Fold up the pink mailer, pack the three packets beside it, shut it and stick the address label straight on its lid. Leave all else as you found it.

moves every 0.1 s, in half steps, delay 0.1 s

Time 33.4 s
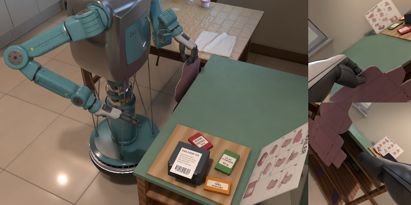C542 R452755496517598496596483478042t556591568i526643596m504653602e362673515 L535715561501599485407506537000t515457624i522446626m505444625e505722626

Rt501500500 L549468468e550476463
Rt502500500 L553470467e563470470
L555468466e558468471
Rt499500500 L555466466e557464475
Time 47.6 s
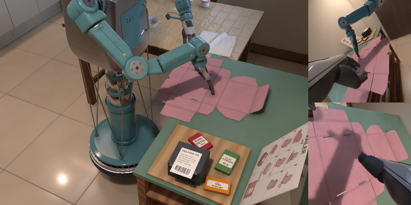C542 R536733536447585496584553506042t556592568i526643596m505654602e475685507 L538724605503598481469519593036t534447614i523397624m504394626e526653703

Rm499491509 Lt500483484i501486494m500485495
Rt499500500m499494507 Lt500487488i501486493m500485494
Rm500497502 Lt502490489i501489493m500485492
Rm500499500 Lt506493491i501490493m500485492
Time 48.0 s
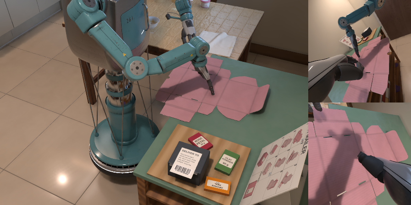C542 R536733536447585496584553506042t558592569i526643596m504653602e475685507 L538724605503598481469519593031t536423593i524379617m504375620e526653703

Rm501503495 Lt507496493i501492493m500488492
Rt501500500m501500499 Lt508497494i501491492m500491494
Rt503500500m501498502 Lt507497494i501491491m501493495e489512504
Rm501495507 Lt507497494i501490490e482520506
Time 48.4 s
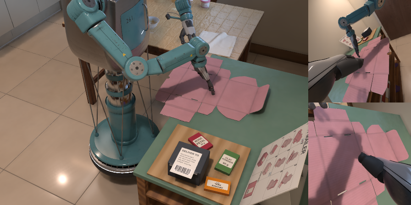C542 R535733536446584496584554506043t556592569i526643596m504656598e475685507 L538724605503598481469519593038t543417584i526368608m504359611e526653703

Rt499500499m501496506 Lt506497493i501492492m500496498e478524507
Rm500496506 Lt505497492m500497498e476526505
R496510499500500510500t498500500m500494507 Lt503497492m500497498e474528504
Rm500493508 Lt502498493m500496497e470532503
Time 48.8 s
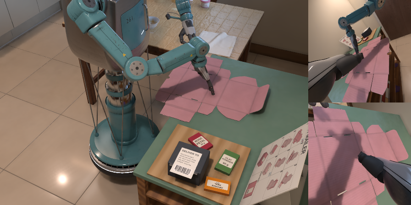C542 R535733536446584496584554506043t556592568i526643596m505655600e475685507 L538724605503598481469519593042t552412574i527357597m504353607e520660705

Rt501500501m500491510 Lt500499497e464538504
Rt502500501m500490511 Lt499499498m500497498e459544501
Rm500491509 Lt499499498m500497498e453548497
Rt499500500m500494507 Lm500498498e447554491
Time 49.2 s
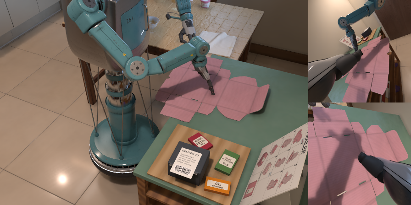C542 R536733536447584496584553506042t557592569i526643596m504654602e475685507 L538724605503598481469519593043t552411569i527357597m504348603e512669705

Rt498499499m501497503 Lt499500498e442560486
Rm501498502 Lm500499498e437564479
Rm501502497 Lm500495494e435566470
Rt501500500 Lt499501499m500495494e434568460
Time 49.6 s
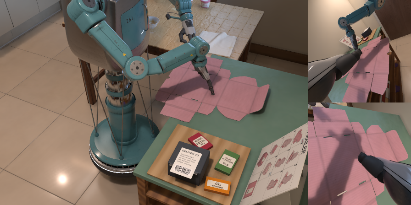C542 R535733536446584496584554506043t556591568i526643596m504654601e475685507 L538724605503598481469519593042t552410567i527357597m504349605e502678702

Rt502501501m501500499 Lm500496495e432568449
Rm500498502 Lm500499499e432564439
Rt499500500m500495505 Le436560431
Rm500493508 Lt504499502e457542447
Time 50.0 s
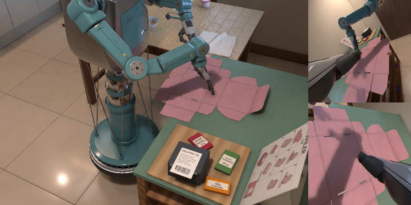C542 R535733536446584496584554506043t557591569i526643596m505656598e475685507 L538724605503598481469519593045t550410566i527357597m504344599e487692692

Rm499492509
Rm499494507 Lt503498501
Rt501500500m499496506 Lt502499500
Rt502500500m500496506 Lt502499500
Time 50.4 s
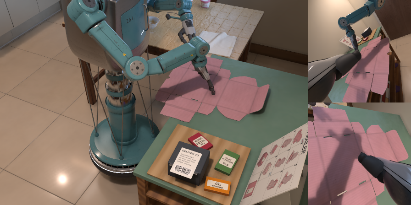C542 R535733536446584496584554506043t556591568i526643596m504655600e475685507 L538724605503598481469519593044t554409568i527357597m504344599e482698685

L496504501t503499501
Rt499500499m500493508 L470526507502500500500
Rm501496504 L439550514504502499500t499500500
Rt498500500m501500499 L424562519505504497500
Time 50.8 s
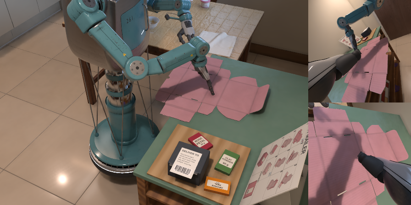C542 R535733536446584496584554506043t557591568i526643596m504655601e475685507 L535726605503598481469518593043t557408568i527357597m504344599e479697686

Rt500500501m501502496 L422562518505504497500t499501500e413470512
Rt501500501m501500500 L422562518506502499500
Rt502500501m501496504 L424564519504504499500t502500500
Rm501493508 L434574519493512496500t502500500
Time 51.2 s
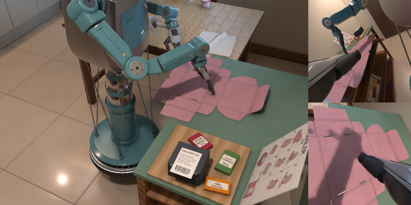C542 R535733536446584496584554506044t556591569i526643596m505656598e475685507 L516741610504599485472515595043t556409568i527357597m504344599e458688690

Rt499500499m500491510 L446584520482518496500
Rt498500499m500494508 L473590510478516497500t499500500e570484543
Rm499496506 L499590496480512497500t498500500e573516511
Rt501500500m499495506 L523560473488506497500e550536481
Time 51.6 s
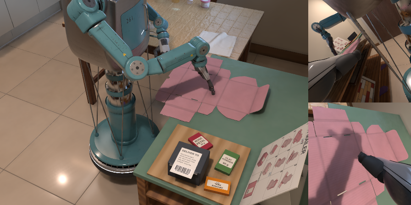C542 R535733536446584496584554506043t556591568i526643596m504655600e475685507 L507756612504597475482526595043t557409568i527357597m504344599e464684698

Rm499493508 L534520451e527542463
Rt502500501m500492509 L537500439t501500500e517544455
Rt502500501m500491509 L537494439t502500500e513542454
Rt499500500m501493507 L529468457e504522474
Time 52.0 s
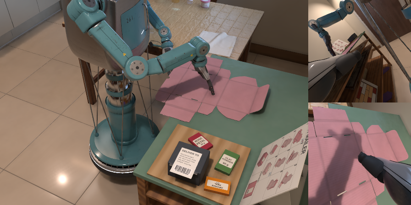C542 R535733536446584496584554506043t557591568i526643596m504655601e475685507 L513764603505595470484531594043t556409568i527357597m504344599e472692691

Rt498500499m501496504 L519436482t499500500m500498497e493500496
Rm501495505 L512420495m500496494e488492507
R492512498m501494506 L512418495e492494506
Rt501500500m501492508 L516422492m499496494e501498502
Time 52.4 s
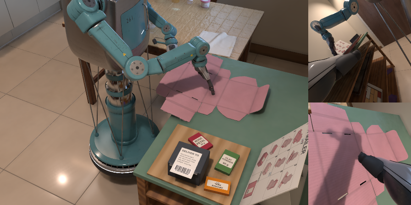C542 R535733536446584496584554506043t556591568i526643596m504655600e475685507 L517753598505595470485531594043t556409568i527357597m504344599e471694688

Rt502500501m501491510 L524424487t501500500m499496493e513504497
Rm501491510 L532426485t502500501e525512491
Rt499500500m500492509 L537428482e536516486
Rm500491510 L544432478t499500500e548520480
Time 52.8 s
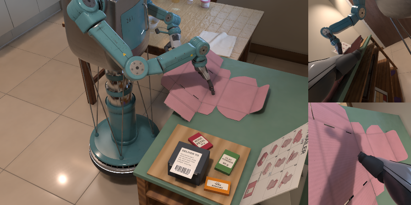C542 R536733536447585496584553506042t557591569i526643596m505654601e475685507 L522736596505595470484530594044t556409568i527357597m504343597e474695688

Rm500491510 L547440476t498500499e553520476
Rm500490510 L532462485
Rt501500500m499492508 L514486493t500500499
Rt503500501m499495505 L502498499498500500500t502500500
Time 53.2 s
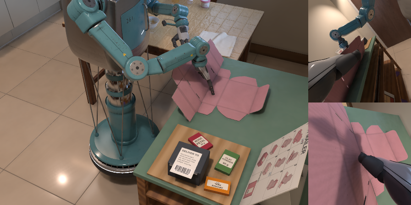C542 R536733536447585496584553506042t556591568i526643596m505653602e475685507 L530724592505595470485530594044t555409568i527357597m505343598e483699684

Rm499496504 Lt503500501
Rt499500500m500496504 L498502500
L484522507t499500500m498496493
Rm500495505 L468546515t497500499
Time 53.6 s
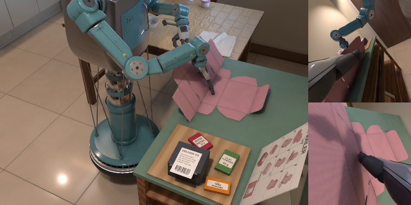C542 R535733536447584496584554506042t557591569i526643596m504654601e475685507 L530725592505595470485531594044t558409569i527357597m504342597e482698685

Rm500494507 L459560519t498500499m498496493
Rt501500500m500493508 L460564519
Rt503500500m501491509 L465566518t501500500m499496493e460486511
R494510499m501490510 L469566519t502500501m500496493
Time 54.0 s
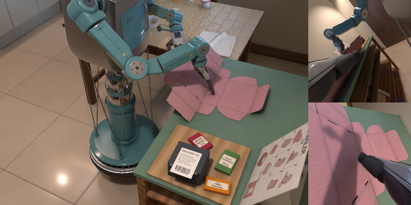C542 R535733536447584496584554506042t556591568i526643596m504655601e475685507 L522736595505595469485531594045t556409568i527357597m504341595e475695688

R502498500500500508500t499500500m501489511e514486501 L467544546502500500500t502500501m501496493
R507486504501500506500m500490510e520476494 L463518578t499500500m501499499
R497480505501498494500m500493508e496490481 L469500595504498501500m501502503
R480482506503496480500m500503498 L483494599506498501500m500504505
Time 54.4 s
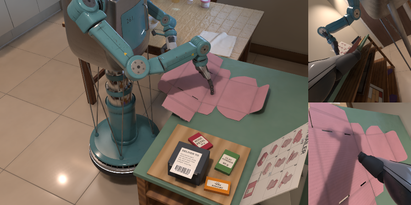C542 R536731536447585496584553506038t556591569i526643596m505645610e476683504 L514745608505595470485530594045t557408569i527357597m504340593e468682700

R470488505503494472500t501500500m500507493 L506486596508496502500m500505507
R468496507503494470500t503500500m500507492 L527482595510496502500t501500500m500505506e517422551
R465508510505492470500e428534475 L540478590510494500500t503500501
R462518514507490471500t499500500e422534482 L547478579510494500500e501458521
